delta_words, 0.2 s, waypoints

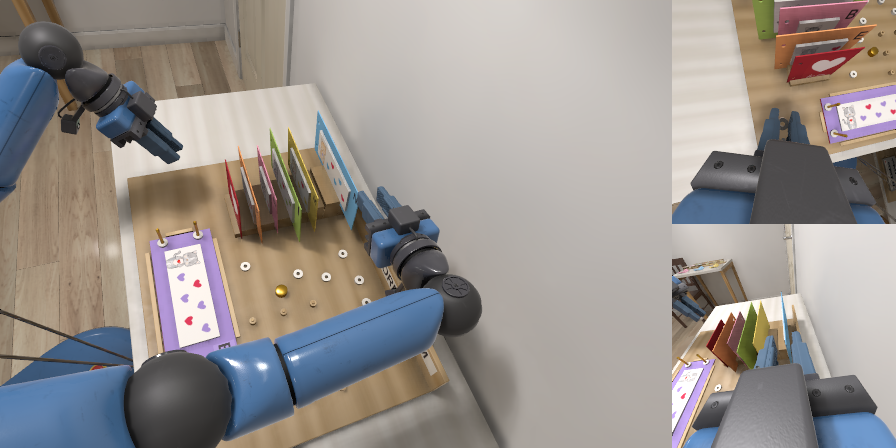R 132 498 394, -32 27 91, 94 -4 35, 24. L -223 568 520, 57 82 0, 0 0 -100, 16. Base. Camera 692, 12 82 56, 99 -14 0

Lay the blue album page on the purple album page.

R down 1 tipaway 0 L down 1 away 1 close 16 B500500500
